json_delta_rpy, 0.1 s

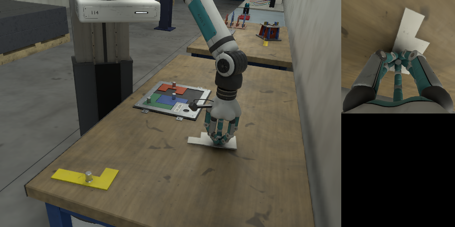R 672 259 27, 0 0 -100, -42 91 0, 11, tips 0 -14 146, 13 -5 146, 8 11 147, -8 10 146, -13 -4 146. Base. Camera 1318 -177 519, -81 33 -48, 35 94 6

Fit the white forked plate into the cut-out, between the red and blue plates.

{"arm": {"position": {"x": -4.6, "y": 0.0, "z": 12.8}, "grip": 0.17}}
